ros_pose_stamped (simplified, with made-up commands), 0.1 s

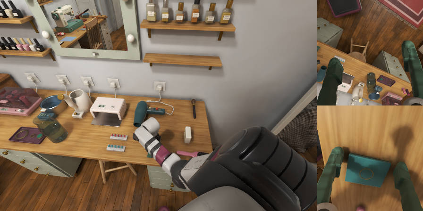R 409 -244 22, 0 1 -100, 59 -81 0, 86. L 271 288 549, 0 0 -100, 0 100 0, 100. Camera 113 -50 744, 53 -43 -73, -63 -78 0
right_pose: {position: {x: 0.4094, y: -0.2441, z: 0.0218}, orientation: {x: -0.950, y: -0.311, z: -0.001, w: 0.003}}
right_gripper: {position: 0.0860}
left_pose: {position: {x: 0.2711, y: 0.2875, z: 0.5492}, orientation: {x: 0.000, y: -1.000, z: 0.000, w: 0.000}}
left_gripper: {position: 0.1000}

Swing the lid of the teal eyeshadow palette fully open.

right_pose: {position: {x: 0.4091, y: -0.2443, z: 0.0219}, orientation: {x: -0.950, y: -0.312, z: -0.001, w: 0.002}}
right_gripper: {position: 0.0580}
left_pose: {position: {x: 0.2707, y: 0.2873, z: 0.5495}, orientation: {x: 0.000, y: -1.000, z: 0.000, w: 0.000}}
